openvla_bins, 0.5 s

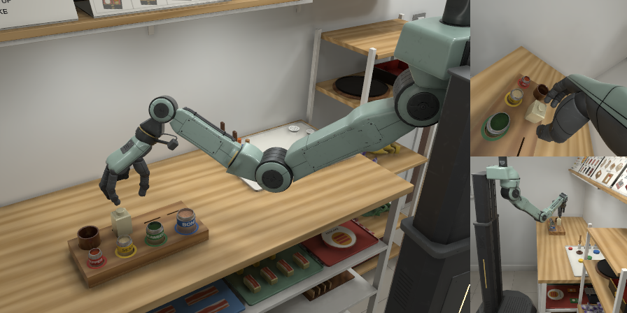R -297 106 1324, -2 86 51, -90 21 -38, 54, tips 19 20 149, 31 93 150, 8 93 150, -13 48 79. Base. Camera 928, 2 -86 -51

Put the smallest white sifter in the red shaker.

201 96 175 128 164 149 119 128 128 128 128 128 128 128 128 128 128 128 128 128 128 128
